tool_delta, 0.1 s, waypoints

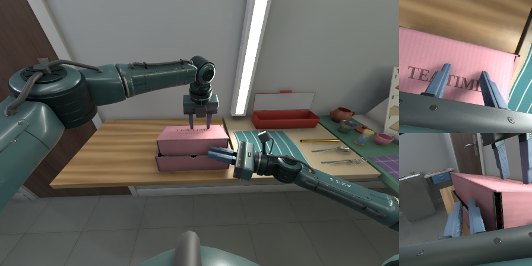R 41 325 320, -95 0 30, 30 0 95, 12. L 2 311 450, -1 98 18, 100 0 5, 51. Base. Camera 421, 0 61 79, 100 0 0

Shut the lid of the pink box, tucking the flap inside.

R498491497500500500501 L494502512500500500501 B499500500
